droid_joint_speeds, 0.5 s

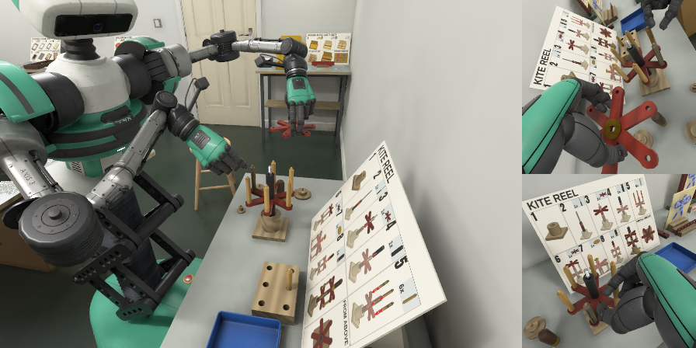R joints 71 25 -75 132 -164 108 -44, 438 39 208, 42 51 -75, 77 -64 0, 4, tips 16 32 123, 16 59 123, 6 43 74, -10 40 65, -21 39 59. L joints 120 69 -106 100 120 -62 -38, 512 245 233, -1 -1 -100, -46 89 0, 55, tips 15 -11 125, 23 -81 126, 7 -82 126, -10 -43 56, -22 -41 51. Torso joints 219. Base. Camera 722 -513 549, -33 79 -52, 93 37 -3

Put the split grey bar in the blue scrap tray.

[0.06, -0.07, -0.06, -0.04, 0.03, 0.02, 0.06, 0.86, -0.004, -0.039, 0.012, -0.007, 0.039, 0.015, 0.000, 0.000, 0.004, 0.000, -0.002, 0.006, 0.000, 0.000, 0.004, 0.00, 0.01, 0.00, 0.00, 0.00, 0.00, -0.01, 0.58, 0.000, 0.000, 0.000, 0.000, 0.000, 0.000, 0.000, 0.000, 0.000, 0.000, 0.000, 0.000, 0.000, 0.000, 0.000, 0.001, 0.000, 0.000, 0.000]
